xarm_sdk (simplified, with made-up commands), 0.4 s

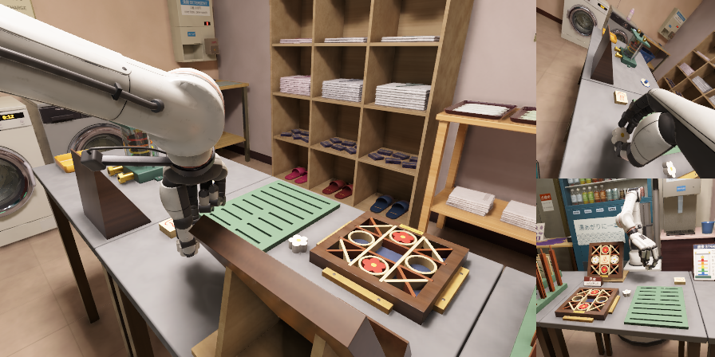R 473 128 86, -1 1 -100, 51 86 0, 29, tips 21 41 177, 34 93 178, 9 89 178, -14 60 80, -31 59 73. Base. Camera 237 -324 416, 64 65 -40, 71 -71 -2
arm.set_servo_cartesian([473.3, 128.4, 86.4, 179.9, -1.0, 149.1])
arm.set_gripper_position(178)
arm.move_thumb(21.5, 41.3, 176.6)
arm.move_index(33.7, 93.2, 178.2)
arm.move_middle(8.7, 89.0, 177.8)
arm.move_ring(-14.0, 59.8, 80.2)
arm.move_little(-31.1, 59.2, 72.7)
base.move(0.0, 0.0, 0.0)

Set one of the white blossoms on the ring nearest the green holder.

arm.set_servo_cartesian([558.2, 76.1, 85.2, 180.3, -1.6, 137.9])
arm.set_gripper_position(85)
arm.move_thumb(22.4, 50.7, 174.7)
arm.move_index(32.8, 87.0, 177.1)
arm.move_middle(8.7, 86.0, 176.9)
arm.move_ring(-14.2, 60.5, 79.5)
arm.move_little(-30.7, 59.2, 72.3)
base.move(0.0, -0.1, 0.0)
